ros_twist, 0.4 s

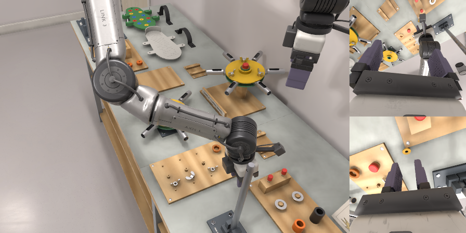R 555 -231 61, 9 12 -99, 86 -51 1, 28. L 579 -120 375, 0 0 -100, 36 -93 0, 94. Base. Camera 755 -727 756, -49 54 -68, 74 68 0

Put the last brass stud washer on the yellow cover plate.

right_twist: {linear: {x: 0.001, y: 0.004, z: -0.019}, angular: {x: -0.01, y: 0.05, z: 0.03}}
right_gripper: {position: 0.028}
left_twist: {linear: {x: 0.000, y: 0.000, z: 0.000}, angular: {x: 0.00, y: 0.00, z: 0.00}}
left_gripper: {position: 0.094}
cmd_vel: {linear: {x: 0.000, y: 0.000}, angular: {z: 0.000}}
